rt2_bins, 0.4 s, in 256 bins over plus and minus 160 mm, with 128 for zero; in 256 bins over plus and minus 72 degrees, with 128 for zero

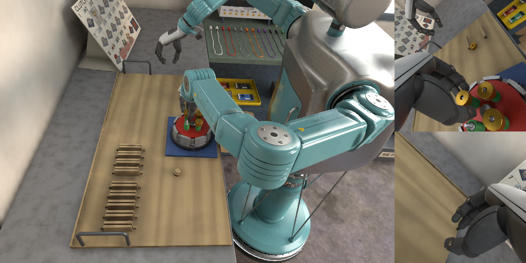R 536 -271 970, 0 0 -100, 100 0 0, 26, tips 15 26 125, 24 68 125, 6 67 125. L 466 21 959, 2 0 -100, -27 96 0, 25, tips 15 -26 125, 24 -66 126, 6 -67 125. Base. Camera 508 676 1552, -8 -69 -72, -100 4 8

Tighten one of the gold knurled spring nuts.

0 128 128 128 128 128 128 185 128 128 128 128 128 128 128 128 128 128 128 128 127 129 187 244 128 123 128 128 134 128 128 130 128 128 128 128
